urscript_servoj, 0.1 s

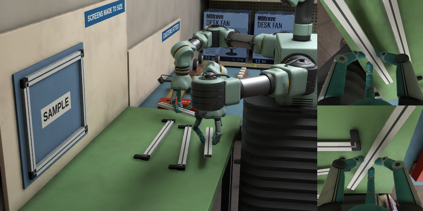R joints 92 36 -96 109 -122 103 -13, 468 -152 903, 0 0 -100, -59 -81 0, 25, tips 0 -24 147, 14 12 144, -15 12 144. L joints 92 45 -96 141 -126 105 66, 325 178 906, 0 0 -100, 100 4 0, 27, tips 0 25 146, 16 -12 144, -16 -11 144. Torso joints 332. Base. Camera 241 1811 1581, 15 -93 -32, -99 -16 0
servoj([1.6074, 0.6312, -1.6677, 1.9055, -2.1349, 1.7984, -0.2251]) # right
rq_move(209) # right
set_thumb([0.000, -0.024, 0.147]) # right
set_index([0.014, 0.012, 0.144]) # right
set_middle([-0.015, 0.012, 0.144]) # right
servoj([1.6059, 0.7915, -1.6672, 2.4691, -2.1962, 1.8287, 1.1453]) # left
rq_move(206) # left
set_thumb([0.000, 0.025, 0.146]) # left
set_index([0.016, -0.012, 0.144]) # left
set_middle([-0.016, -0.011, 0.144]) # left
set_torso([0.332])
set_base([0.000, 0.000, 0.0000])

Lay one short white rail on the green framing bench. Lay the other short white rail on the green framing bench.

servoj([1.5977, 0.5456, -1.6466, 1.7269, -2.1340, 1.8216, -0.1186]) # right
rq_move(236) # right
set_thumb([0.000, -0.014, 0.143]) # right
set_index([0.011, 0.006, 0.142]) # right
set_middle([-0.011, 0.006, 0.142]) # right
servoj([1.5878, 0.6390, -1.6354, 2.4723, -2.1997, 1.8507, 1.2503]) # left
rq_move(233) # left
set_thumb([0.000, 0.016, 0.143]) # left
set_index([0.015, -0.006, 0.143]) # left
set_middle([-0.015, -0.006, 0.143]) # left
